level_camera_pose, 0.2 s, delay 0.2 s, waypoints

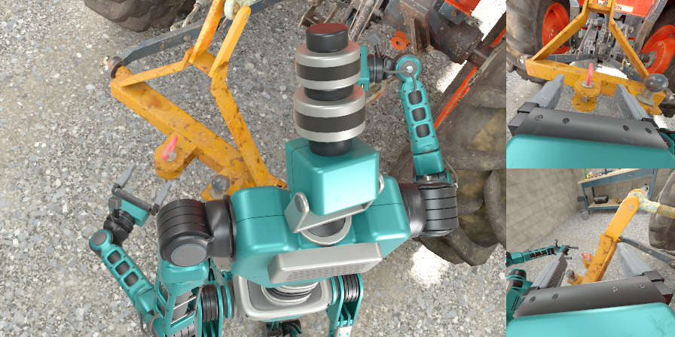R 297 1035 746, -96 27 3, 5 5 100, 94. L -68 1331 584, 44 2 90, 90 0 -44, 94. Camera 1385, 13 90 42, 99 -15 0
R574759436404527503505505600094 L483833396544502590590500456094

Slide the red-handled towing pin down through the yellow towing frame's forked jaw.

L481829392543510590590500456094
